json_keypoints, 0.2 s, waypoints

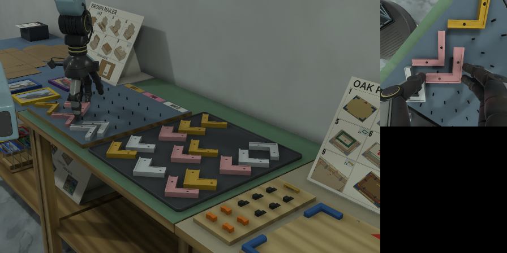R 416 431 66, 1 3 -100, 50 86 3, 82, tips 0 -54 176, 30 50 178, 0 51 178, -30 113 166. Base. Camera 117 -1204 693, 36 85 -40, 92 -39 1
{"arm": {"points": [414.7, 428.0, 186.3, 390.6, 387.6, 64.8, 441.5, 475.3, 67.9], "thumb": [0.0, -53.5, 175.8], "index": [30.3, 50.3, 178.5], "middle": [0.0, 51.3, 178.3], "ring": [-30.3, 112.6, 165.7]}, "base": [0.0, 0.0, 0.000]}

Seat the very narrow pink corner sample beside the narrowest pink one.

{"arm": {"points": [411.5, 424.4, 177.7, 390.2, 389.9, 56.7, 434.3, 464.5, 58.7], "thumb": [0.0, -49.8, 175.6], "index": [30.3, 48.1, 178.0], "middle": [0.0, 47.9, 177.8], "ring": [-30.3, 113.4, 165.2]}, "base": [0.1, 0.0, 0.000]}
